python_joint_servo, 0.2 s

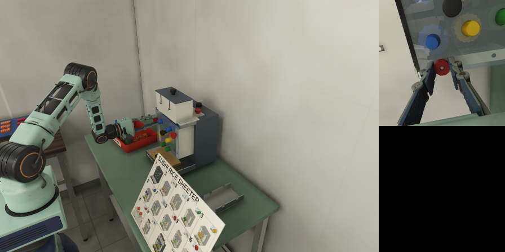R joints -39 59 11 107 -135 86 67, 605 333 240, 100 0 0, 0 -10 -99, 29. Torso joints 434. Base. Camera 137 -758 841, 47 74 -48, 84 -54 0
arm.servo_j([-0.686, 1.029, 0.189, 1.868, -2.365, 1.509, 1.175])
arm.gripper.move(0.029)
torso.move(0.434)
base.move(0.000, 0.000, 0.000)

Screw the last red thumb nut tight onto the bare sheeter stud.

arm.servo_j([-0.580, 1.058, 0.315, 1.865, -2.440, 1.573, 1.624])
arm.gripper.move(0.023)
